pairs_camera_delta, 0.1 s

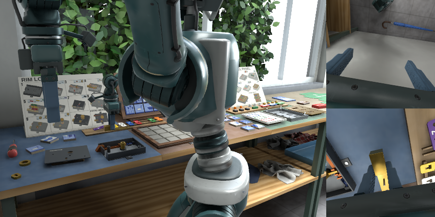R -239 82 1242, -2 97 25, -42 -24 88, 23. L -219 -1 523, -1 97 25, 43 23 -87, 110. Base. Camera 452, 2 -97 -25

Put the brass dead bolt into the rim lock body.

R: position x=+5 y=+2 z=-41 rotation rx=+0.0 ry=-1.2 rz=-0.3 grip=-23 | L: position x=+0 y=+0 z=+0
